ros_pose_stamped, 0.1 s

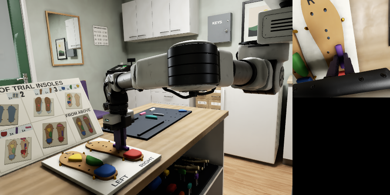R 640 233 35, 0 1 -100, 2 -100 -1, 15. Base. Camera 137 709 327, 61 -77 -18, -79 -61 -5
pose: {position: {x: 0.6401, y: 0.2329, z: 0.0354}, orientation: {x: -1.000, y: -0.009, z: -0.001, w: 0.006}}
gripper: {position: 0.0147}
base: {forward: 0.0000, left: 0.0000, turn_left: 0.000}

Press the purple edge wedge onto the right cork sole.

pose: {position: {x: 0.6402, y: 0.2329, z: 0.0354}, orientation: {x: -1.000, y: -0.009, z: -0.001, w: 0.007}}
gripper: {position: 0.0267}
base: {forward: -0.0001, left: 0.0000, turn_left: 0.000}
